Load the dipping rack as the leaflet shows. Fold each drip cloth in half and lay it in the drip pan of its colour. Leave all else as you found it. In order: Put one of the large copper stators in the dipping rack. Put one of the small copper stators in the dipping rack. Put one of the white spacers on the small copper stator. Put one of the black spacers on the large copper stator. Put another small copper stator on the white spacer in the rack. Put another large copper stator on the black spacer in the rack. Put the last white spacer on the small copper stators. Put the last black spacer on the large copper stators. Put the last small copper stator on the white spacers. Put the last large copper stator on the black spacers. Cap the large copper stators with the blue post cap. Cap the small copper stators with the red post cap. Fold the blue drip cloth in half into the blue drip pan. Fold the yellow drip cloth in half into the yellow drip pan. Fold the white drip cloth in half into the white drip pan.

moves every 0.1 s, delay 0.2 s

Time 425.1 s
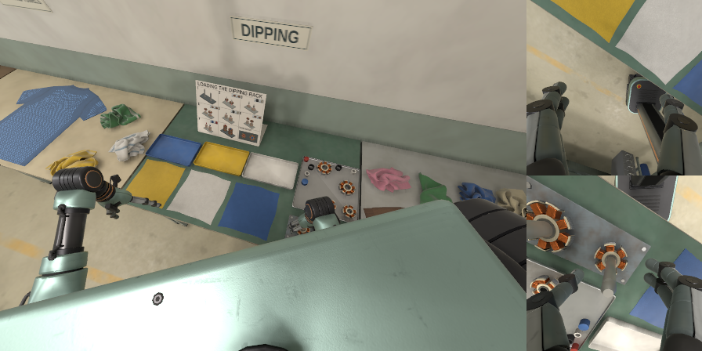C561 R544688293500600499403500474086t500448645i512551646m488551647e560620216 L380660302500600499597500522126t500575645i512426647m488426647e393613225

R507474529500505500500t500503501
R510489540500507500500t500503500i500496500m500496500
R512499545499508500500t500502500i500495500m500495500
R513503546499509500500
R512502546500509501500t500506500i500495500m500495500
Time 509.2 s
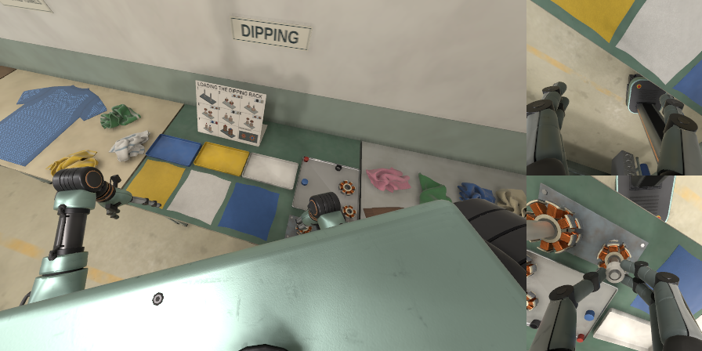C561 R546686294500600499403500476017t500482646i512516646m488515647e563621217 L380660302500600499597500522126t500575645i512426647m488426647e393613225

R500505499t500511496i500494498m500491497
R500505499
R500505499
R500506499
R500506499
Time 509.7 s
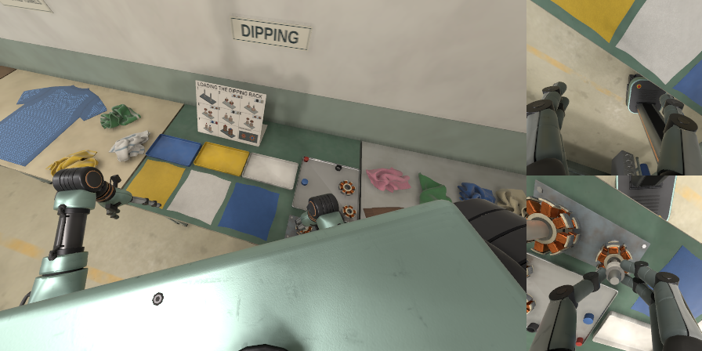C561 R546689294500600499403500476017t500482646i512516646m488515647e563621217 L380660302500600499597500522126t500575645i512426647m488426647e393613225

R500506499
R501505499
R501505499
R501506499
R501506499
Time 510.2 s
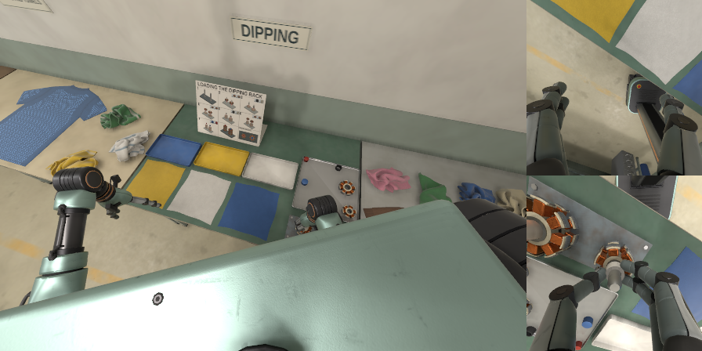C561 R546692294500600499403500476017t500482646i512516646m488516647e563621217 L380660302500600499597500522126t500575645i512426647m488426647e393613225

R501505499
R501505499
R501499499
hold
hold
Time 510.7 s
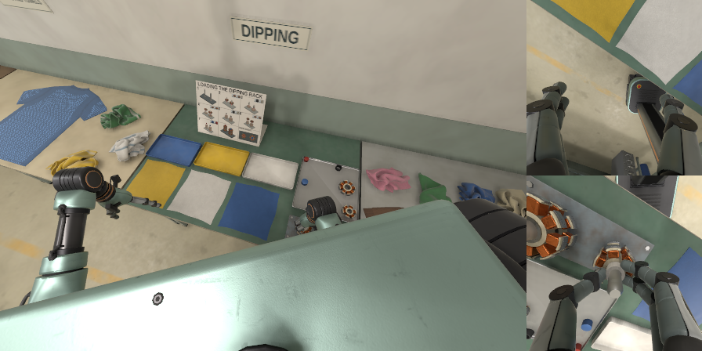C561 R546694294500600499403500476017t500482646i512516646m488516647e564621218 L380660302500600499597500522126t500575645i512426647m488426647e393614225

hold
hold
hold
Rt500507498i500496499m500494498
Rt500501500i500499500m500499500
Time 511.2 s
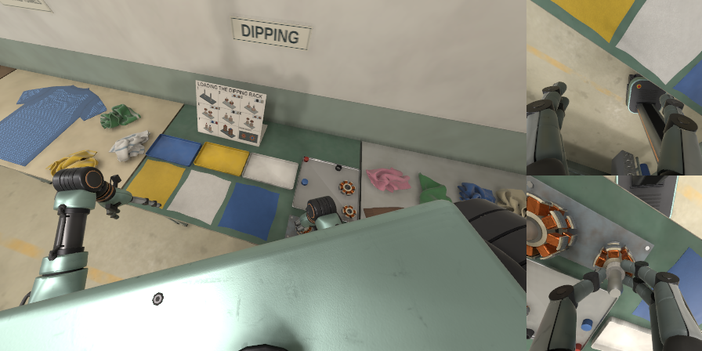C561 R546694294500600499403500476017t500482646i512516646m488516647e564621218 L380660302500600499597500522126t500575645i512426647m488426647e393613225

Rt500499500i500501500m500501500
Rt500497500i500503500m500503500
Rt500497500i500504500m500504500
Rt500494500i500507500m500508500
R500500499t500490499i500510500m500511499
Ri500508500
hold
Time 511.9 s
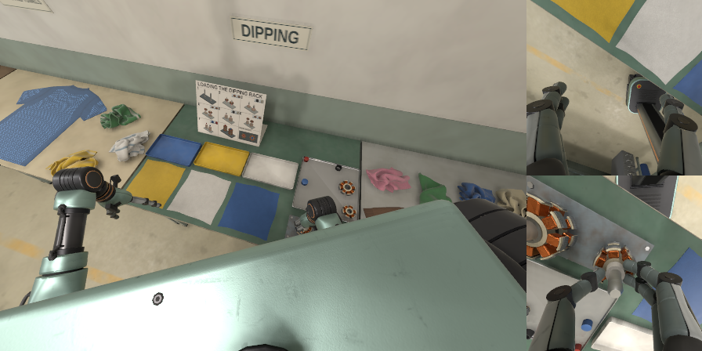C561 R546694294500600499403500476028t500477646i512522646m488522647e563621218 L380660302500600499597500522126t500575645i512426647m488426647e393613225

Rt500498500m500502500
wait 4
R502500500
hold
hold
hold
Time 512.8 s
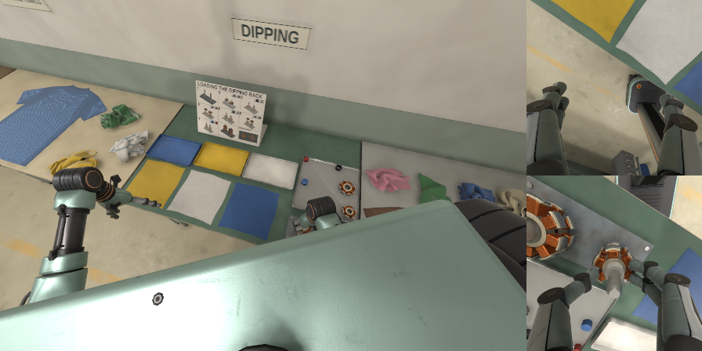C561 R546694294500600499403500476042t500469645i512529646m488529646e564621218 L380660302500600499597500522126t500575645i512426647m488426647e393613225

R501496499
R501490499
R501481498
R501473499
R502464502
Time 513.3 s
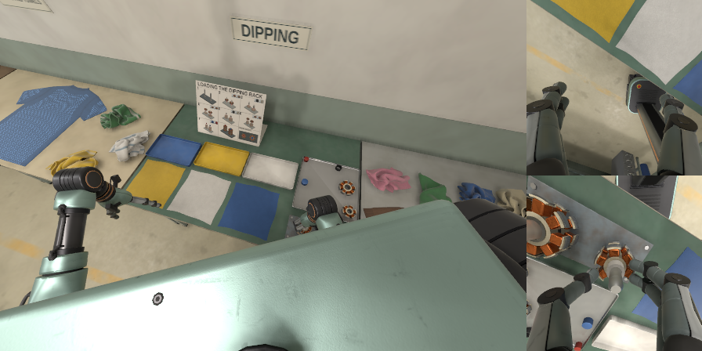C561 R546690294500600499403500476042t500469645i512529646m488529646e564621217 L380660302500600499597500522126t500575645i512426647m488426647e393613225

R506461507
R514469519500502500500
R523483530500504500500i500501500m500501500
R528495537500505500500
R529500539500505500500
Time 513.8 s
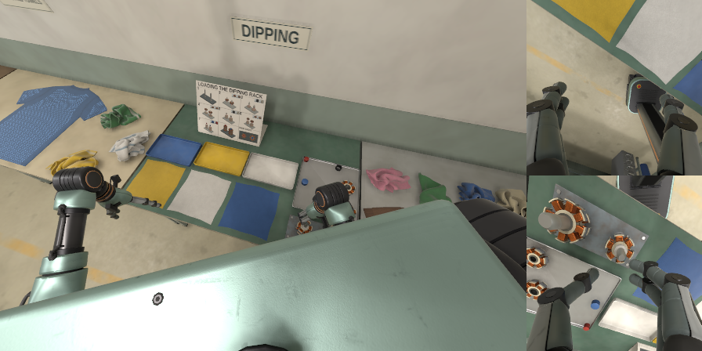C561 R551675301500600500402500478042t500469645i512529646m488529646e576622226 L380661302500600499597500522126t500575645i512426647m488426647e394613225

R528501539500505500500
R527499537500505500500t500499500
R527499536500505500500
R527501538500505500500
R528502537501504501500
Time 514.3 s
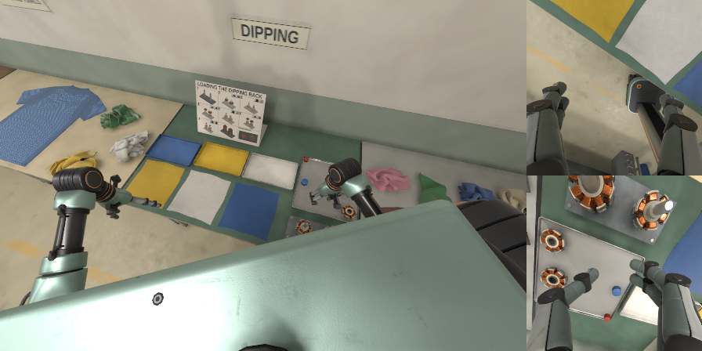C561 R565675321500600499401500487043t500469645i512530646m488530646e595618248 L380660302500600499597500522126t500575645i512426647m488426647e393613224

R529502537501504500500i500501500m500501500
R529501537501505500500
R527499537500505500500
R527499537500505500500
R527501537501505500500t500499500
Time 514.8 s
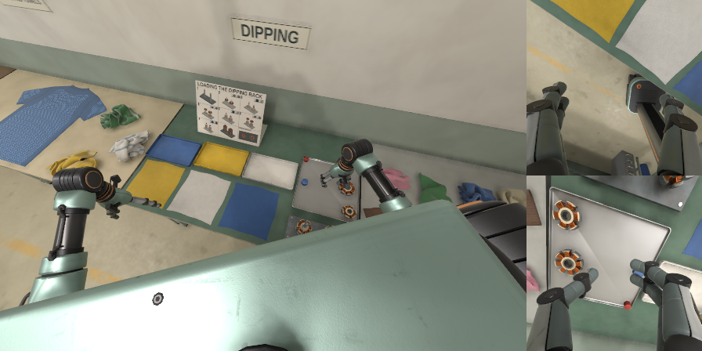C561 R580676341499600499400499496044t500469645i512530646m488530646e600614264 L380660302500600499597500522126t500575645i512426647m488426647e393613224

R527502536501505500500
R527501536501505499500
R527500537500504499500
R527499538501504499500
R527499537501504500500
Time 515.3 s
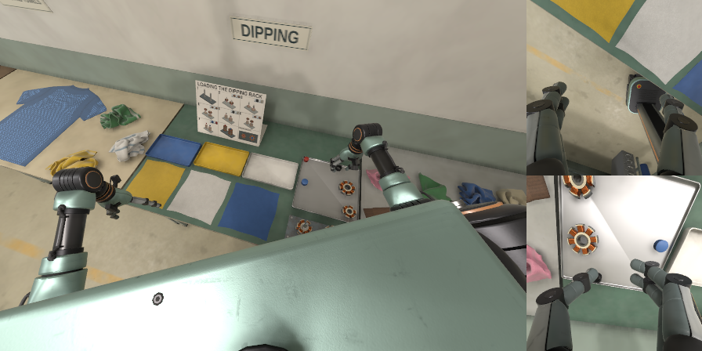C561 R594677361499600499400499504045t500468645i512530646m488530646e596611281 L380660302500600499597500522126t500575645i512426647m488426647e393613224

R527500535501504500500
R524500531500503499500
R519500524
R512499515
R507499508
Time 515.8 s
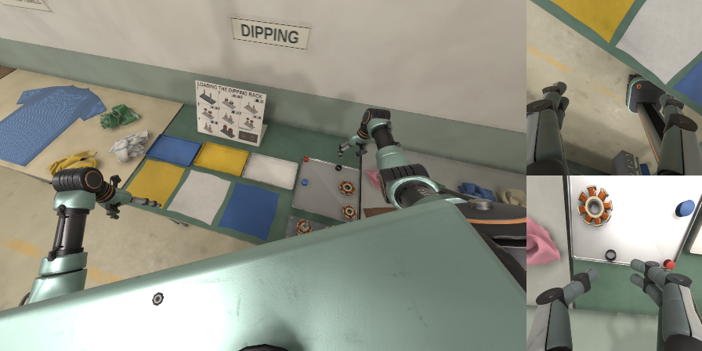C562 R607677378499600499401499510045t500468645i512530646m488531646e589600302 L380660302500600499597500522126t500575645i512426647m488426647e393613224

R503499503
hold
hold
hold
hold
hold
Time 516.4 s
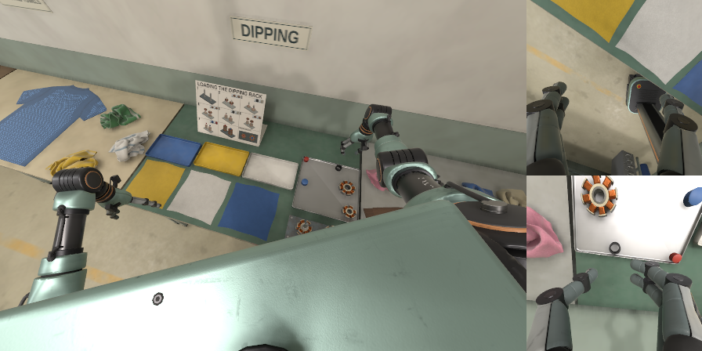C562 R609677381500600499400500510045t500468645i512530646m488531646e587596307 L380660302500600499597500522126t500575645i512426647m488426647e393613224

R499498498
hold
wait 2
R500499498
R500503498e500504500 L500503499e501505502
R500509498e500511500 L500510499e501511502
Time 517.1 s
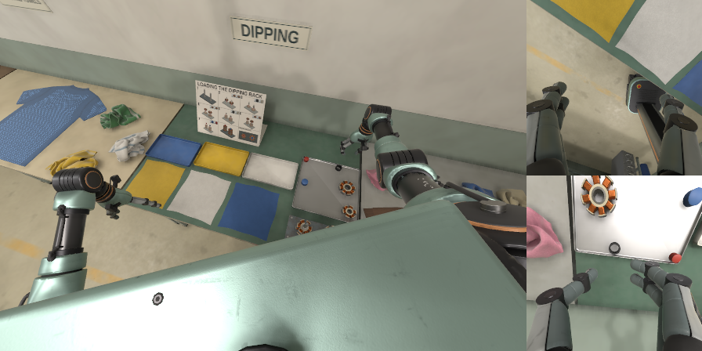C562 R609677380500600499400500510045t500468645i512530646m488531646e587597306 L380660302500600499597500522126t500575645i512426647m488426647e393613224

R500517499e499518501 L500518499e501519502
R500522499e498520502 L500523499e501523502
R499528499e496520505 L500528499e503525501
R499525499e497520503 L500526499e503524501
R499522499e498520502 L500523499e502523501
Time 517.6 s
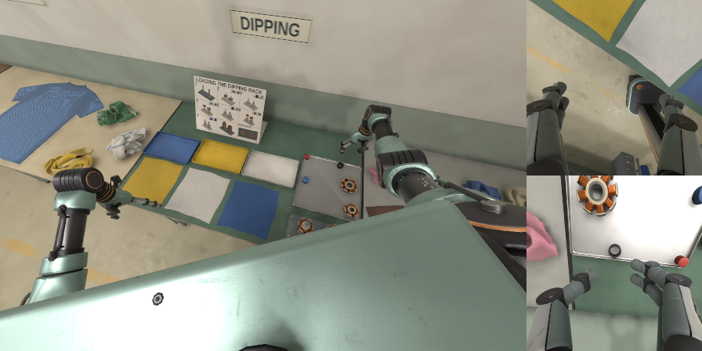C562 R609679380500600499400500510045t500468645i512530646m488531646e587597307 L380662302500600499597500522126t500575645i512426647m488426647e393614224

R500520499e500521501 L500520499e501522502
R500521498e499521501 L500520498e501522502
R500520499e500521501 L500520499e501522502
R500521498e500522501 L500521499e501523501
R500521499e500522501 L500522499e501523502
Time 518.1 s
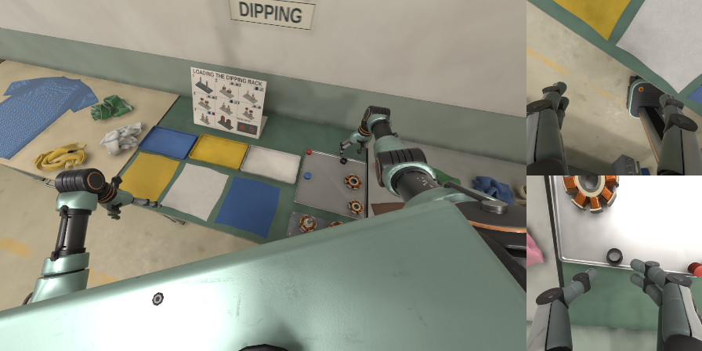C562 R609679380500600499400500510045t500468645i512530646m488531646e587597307 L380662302500600499597500522126t500575645i512426647m488426647e393614224

R500518499e501523499 L500519499e499522501
R500511499e502520498 L500512499e498518502
L500504499
hold
hold
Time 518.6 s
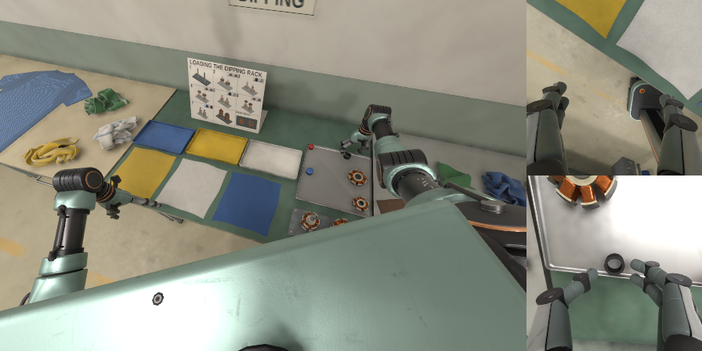C562 R609677380500600499401500510045t500468645i512530646m488531646e588597306 L380660302500600499597500522126t500575645i512426647m488426647e393613224

hold
hold
R499506498
R499512497
R499515497
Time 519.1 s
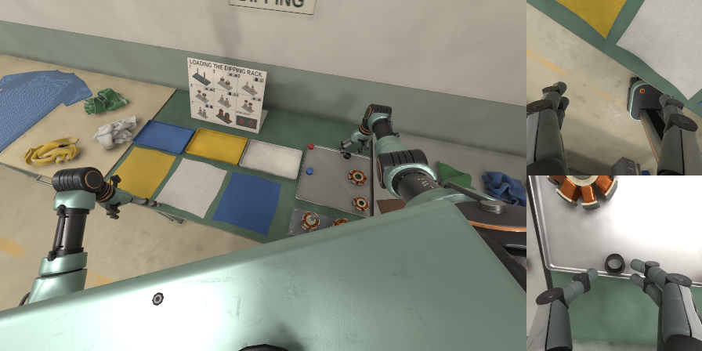C562 R609678380500600499400500510045t500468645i512530646m488531646e587597307 L380660302500600499597500522126t500575645i512426647m488426647e393613224

R499513499
R499507499
hold
hold
R500499498
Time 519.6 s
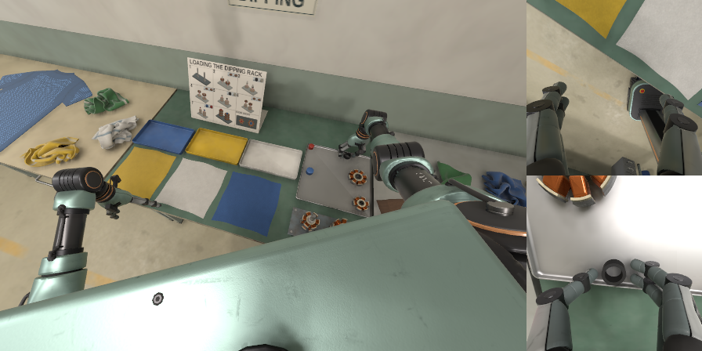C562 R608684380500600499400500510045t500468645i512530646m488531646e585594310 L380660302500600499597500522126t500575645i512426647m488426647e393613224

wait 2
Rt500504500i500496500m500496500
Rt500505500
Ri500496500m500495500
Rt500505500i500496500m500496500
Rt500505500i500496500m500496500
